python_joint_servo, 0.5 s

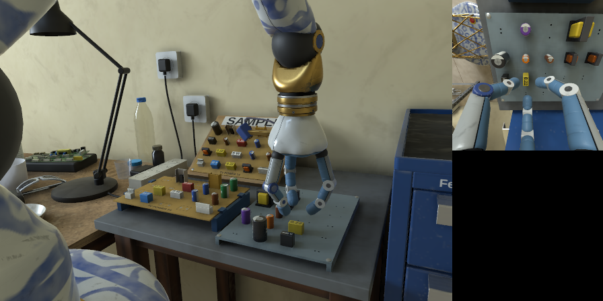R joints 7 30 -5 110 5 39 14, 491 -81 51, 1 1 -100, 87 -49 1, 31, tips 0 -23 146, 21 12 147, -21 12 147. Torso joints 511. Base. Camera -13 -245 277, 84 49 -24, 49 -87 -5
arm.servo_j([0.123, 0.532, -0.085, 1.920, 0.083, 0.683, 0.247])
arm.gripper.move(0.031)
arm.move_thumb(0.000, -0.023, 0.146)
arm.move_index(0.021, 0.012, 0.147)
arm.move_middle(-0.021, 0.012, 0.147)
torso.move(0.511)
base.move(0.000, 0.000, 0.000)

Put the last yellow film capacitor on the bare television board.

arm.servo_j([0.142, 0.558, -0.085, 1.929, 0.089, 0.650, 0.230])
